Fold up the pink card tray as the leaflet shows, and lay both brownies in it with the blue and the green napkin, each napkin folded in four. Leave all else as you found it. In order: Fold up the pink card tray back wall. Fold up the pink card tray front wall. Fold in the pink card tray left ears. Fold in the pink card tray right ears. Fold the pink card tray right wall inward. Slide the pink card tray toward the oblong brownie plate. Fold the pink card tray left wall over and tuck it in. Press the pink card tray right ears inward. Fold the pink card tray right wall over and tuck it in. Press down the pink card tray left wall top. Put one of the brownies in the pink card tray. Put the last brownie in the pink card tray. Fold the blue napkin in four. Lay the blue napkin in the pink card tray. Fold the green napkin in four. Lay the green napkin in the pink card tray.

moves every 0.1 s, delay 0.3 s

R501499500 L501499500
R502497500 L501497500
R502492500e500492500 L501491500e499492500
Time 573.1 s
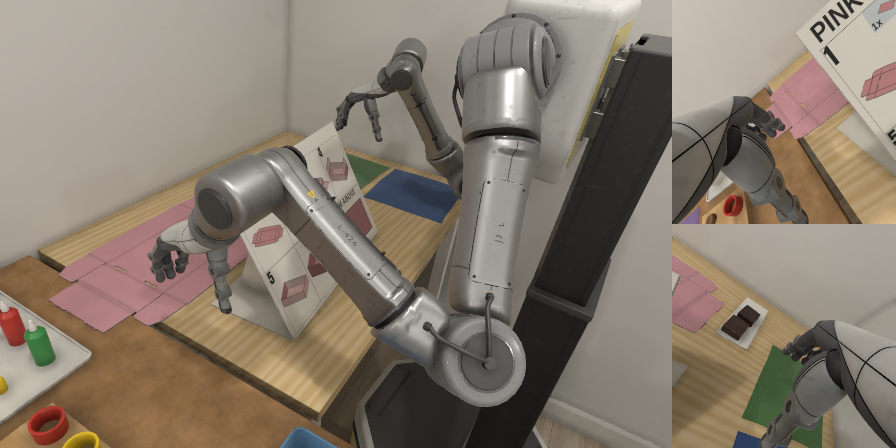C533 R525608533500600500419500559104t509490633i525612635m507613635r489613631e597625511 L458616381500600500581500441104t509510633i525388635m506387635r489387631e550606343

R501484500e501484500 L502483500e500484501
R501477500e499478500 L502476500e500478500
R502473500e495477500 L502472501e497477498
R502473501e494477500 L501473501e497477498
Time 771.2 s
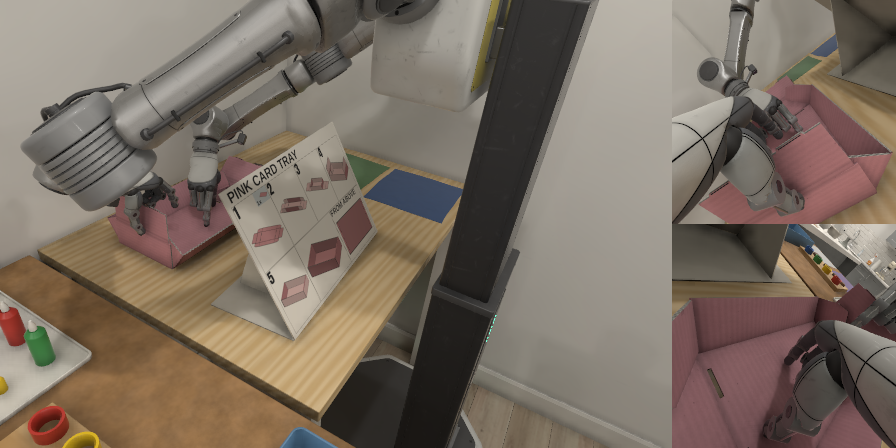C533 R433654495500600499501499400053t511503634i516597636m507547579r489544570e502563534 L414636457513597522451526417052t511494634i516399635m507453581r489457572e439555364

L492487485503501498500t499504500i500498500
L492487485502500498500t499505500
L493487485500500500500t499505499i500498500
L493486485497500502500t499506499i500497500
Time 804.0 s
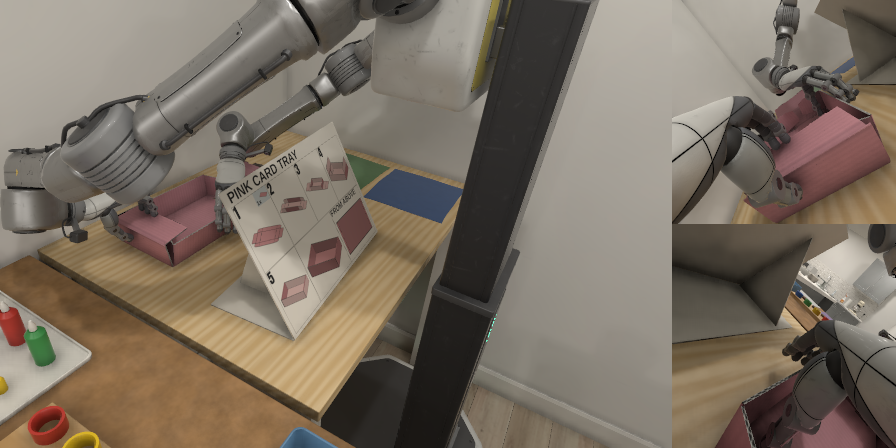C533 R451650481500597474502474403104t509489633i525610636m506613635r490613632e518572546 L403641457525587543456550425055t513485635i525414636m506414634r489413631e438563382

Rt500502500r497500500
R502502500498501500500
Rt500503500 Lm501501500
Rt501504501r497499500
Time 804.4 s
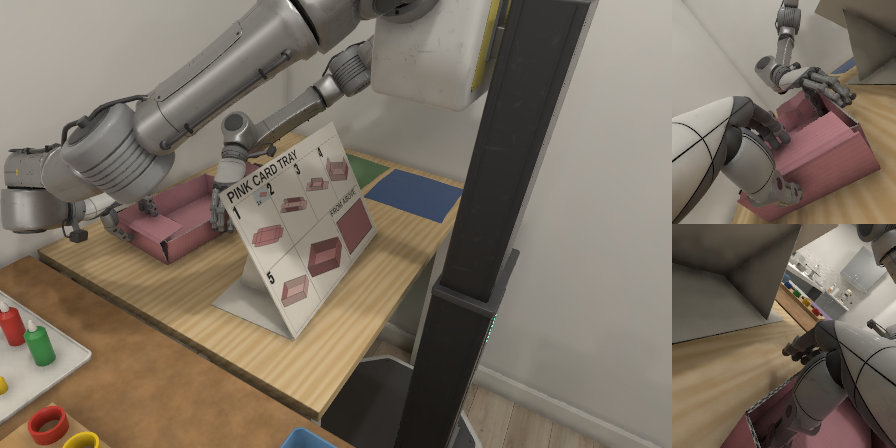C533 R449650481498597474493474404104t509489632i525610635m506613635r490614631e520573547 L403641457525587543456550425055t513485635i525414636m506414635r489413631e438563381

Rt501505501 L502500502499501500500
L502500504498503501500
L503500506498504502500
L503500507498504502500
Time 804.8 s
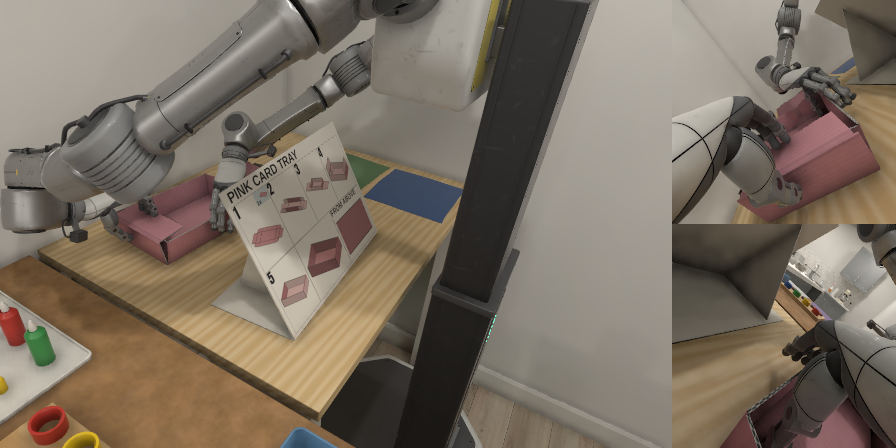C533 R450650481497597474493474404104t509489632i525610635m506613635r489614631e520573547 L403641457525587543456550425055t513485635i525414636m507414635r489413631e437563382

L504502507497503502500t500499500
L503503505495502503500
R502502500t501505501 L503503504493501504500i500501500m499500501r500501500
L503503503493500505500t500499499m499501500
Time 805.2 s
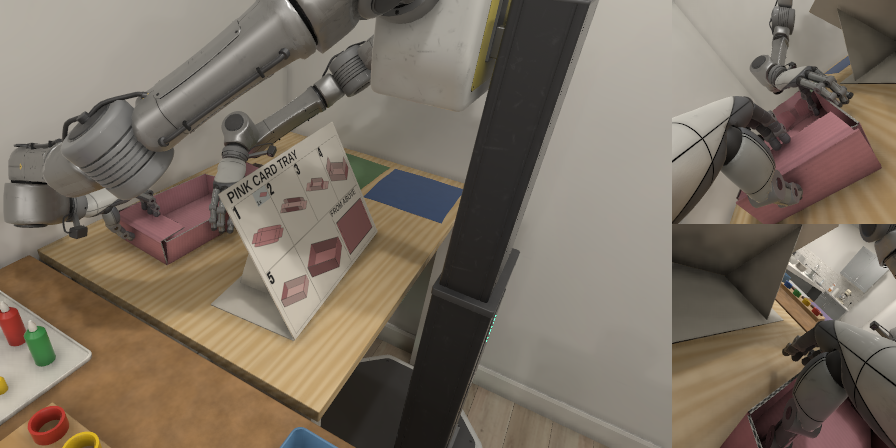C533 R449650481497597475493474404104t509490632i525610635m506613635r488613631e520573548 L403642459526588540452547426054t513485635i525414636m507415635r489413631e436563384

Rr501500500 L503504502493500505500t500498499m499501500r500502500
R502502499 L503505502493500505500t501491499i499505500m500503500
L503506502493500505500t501481498i499510499m500506500r500502500
Rr501500500 L502507502493499505500t502471494i499516497m500509499r500504500
